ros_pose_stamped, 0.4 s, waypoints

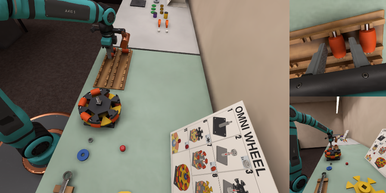R 402 463 31, 0 0 -100, 7 100 0, 42. Camera 590 -260 581, 3 60 -80, 100 2 5
pose: {position: {x: 0.4019, y: 0.4627, z: 0.0315}, orientation: {x: -0.037, y: -0.999, z: 0.001, w: 0.002}}
gripper: {position: 0.0415}

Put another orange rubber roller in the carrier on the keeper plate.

pose: {position: {x: 0.4019, y: 0.4629, z: 0.0303}, orientation: {x: -0.037, y: -0.999, z: -0.002, w: -0.001}}
gripper: {position: 0.0015}
